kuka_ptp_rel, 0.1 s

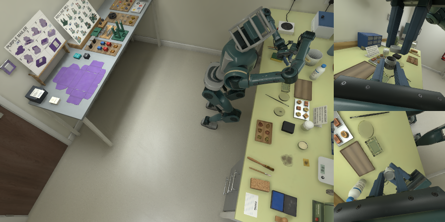R joints 115 0 -84 77 -67 101 4, 398 78 1027, 1 0 -100, -97 23 -1, 27. L joints 86 75 -99 135 -137 -6 -143, 401 85 975, 43 -90 -6, -90 -43 0, 24. Torso joints 268. Base. Camera -57 -1132 2184, -22 42 -88, 94 32 -8

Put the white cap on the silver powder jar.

R: PTP_REL {A1 -0.52, A2 -0.31, A3 -0.38, A4 -0.07, A5 -0.44, A6 -0.52, A7 0.00}
R: GRIP(0.0)
L: GRIP(0.1)
